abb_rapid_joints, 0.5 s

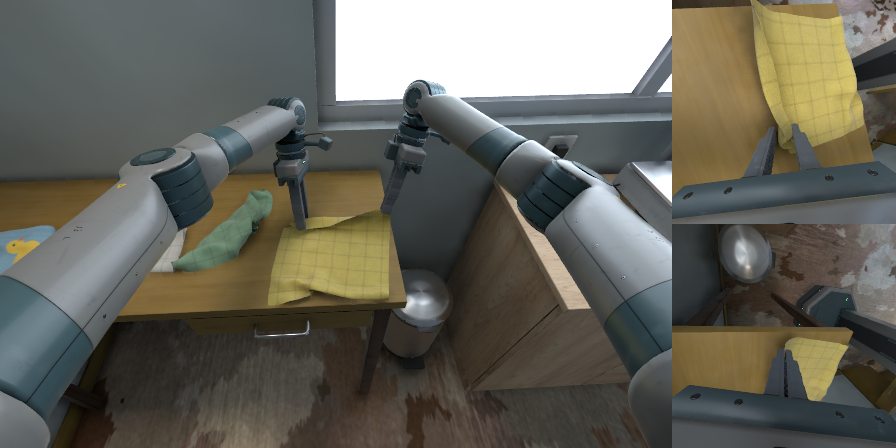R joints 69 20 -64 55 86 -101 -55, 689 -157 903, -33 26 -91, -94 0 34, 2. L joints 75 1 -83 32 91 -97 -68, 692 52 863, -38 -7 -92, -92 17 36, 30. Torso joints 765. Base. Head -3 49. Camera 136 -5 1487, 65 -3 -76, -5 -100 0
T_ROB_R: MoveAbsJ [68.6,20.5,-64.2,54.9,86.2,-101.2,-55.4], vmax, fine, tool0;
T_ROB_R: g_MoveTo 1.8;
T_ROB_L: MoveAbsJ [74.5,1.2,-83.0,32.2,91.2,-97.1,-68.0], vmax, fine, tool0;
T_ROB_L: g_MoveTo 29.6;
Set_torso [765.0];
Set_base [0.0,0.0,0.0];
Set_head [-2.9,48.7];

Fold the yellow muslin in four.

T_ROB_R: MoveAbsJ [68.6,20.4,-64.2,54.8,86.3,-101.2,-55.4], vmax, fine, tool0;
T_ROB_R: g_MoveTo 0.0;
T_ROB_L: MoveAbsJ [77.8,3.8,-82.2,37.2,90.5,-98.5,-64.4], vmax, fine, tool0;
Set_base [-0.1,0.0,0.0];
